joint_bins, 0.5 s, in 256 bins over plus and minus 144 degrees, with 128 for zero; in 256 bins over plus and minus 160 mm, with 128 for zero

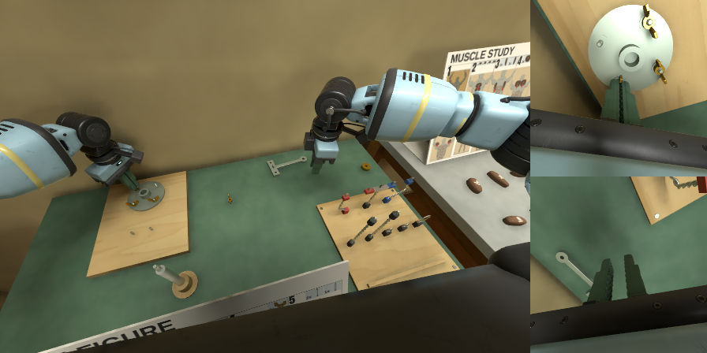R joints 116 41 -95 95 -93 83 -24, 543 -219 101, 0 0 -100, -98 21 0, 17. L joints 108 39 -91 67 85 -79 -91, 618 324 40, -1 1 -100, -87 49 1, 2. Torso joints 368. Base. Head -10 52. Camera 202 -13 530, 61 -11 -79, -17 -98 0

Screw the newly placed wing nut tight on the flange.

128 128 128 128 128 128 128 39 128 128 128 129 128 128 124 0 128 128 128 128 128 128
